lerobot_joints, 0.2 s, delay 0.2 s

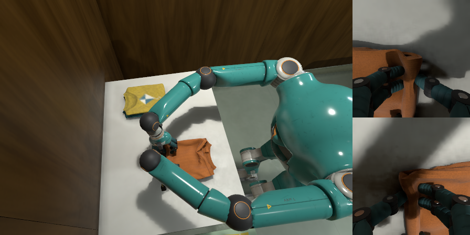R joints 115 35 -71 53 -81 96 45, 608 -55 801, -21 9 -97, -98 0 21, 15, tips 0 -14 142, 12 18 145, -12 17 144. L joints 117 33 -75 51 -78 96 44, 610 49 801, -21 -8 -97, 98 -1 -21, 14, tips 0 14 141, 12 -18 144, -12 -17 144. Torso joints 332. Base. Camera 587 301 1660, -4 -52 -85, -99 11 -2
{"right_j1.pos": 115.3, "right_j2.pos": 34.9, "right_j3.pos": -71.0, "right_j4.pos": 53.4, "right_j5.pos": -81.1, "right_j6.pos": 96.4, "right_j7.pos": 44.8, "right_grip.pos": 12, "right_thumb_x.pos": 0.0, "right_thumb_y.pos": -14.3, "right_thumb_z.pos": 141.8, "right_index_x.pos": 11.5, "right_index_y.pos": 17.9, "right_index_z.pos": 144.7, "right_middle_x.pos": -11.5, "right_middle_y.pos": 17.3, "right_middle_z.pos": 144.4, "left_j1.pos": 117.3, "left_j2.pos": 33.4, "left_j3.pos": -74.8, "left_j4.pos": 50.7, "left_j5.pos": -78.3, "left_j6.pos": 95.5, "left_j7.pos": 43.6, "left_grip.pos": 11, "left_thumb_x.pos": 0.0, "left_thumb_y.pos": 13.7, "left_thumb_z.pos": 141.4, "left_index_x.pos": 11.5, "left_index_y.pos": -17.9, "left_index_z.pos": 144.1, "left_middle_x.pos": -11.5, "left_middle_y.pos": -17.0, "left_middle_z.pos": 144.3, "t1.pos": 332.0, "forward.pos": 0.0, "left.pos": 0.0, "turn_left.pos": 0.0}

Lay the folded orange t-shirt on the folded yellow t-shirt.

{"right_j1.pos": 115.0, "right_j2.pos": 35.5, "right_j3.pos": -70.9, "right_j4.pos": 54.9, "right_j5.pos": -81.0, "right_j6.pos": 96.2, "right_j7.pos": 45.6, "right_grip.pos": 0, "right_thumb_x.pos": 0.0, "right_thumb_y.pos": -3.7, "right_thumb_z.pos": 140.0, "right_index_x.pos": 11.5, "right_index_y.pos": 6.4, "right_index_z.pos": 142.7, "right_middle_x.pos": -11.5, "right_middle_y.pos": 5.5, "right_middle_z.pos": 141.7, "left_j1.pos": 117.0, "left_j2.pos": 34.3, "left_j3.pos": -74.7, "left_j4.pos": 52.7, "left_j5.pos": -78.3, "left_j6.pos": 95.2, "left_j7.pos": 44.7, "left_grip.pos": 0, "left_thumb_x.pos": 0.0, "left_thumb_y.pos": 2.2, "left_thumb_z.pos": 138.7, "left_index_x.pos": 11.5, "left_index_y.pos": -5.1, "left_index_z.pos": 140.9, "left_middle_x.pos": -11.5, "left_middle_y.pos": -4.3, "left_middle_z.pos": 141.1, "t1.pos": 331.9, "forward.pos": -0.1, "left.pos": 0.0, "turn_left.pos": 0.0}
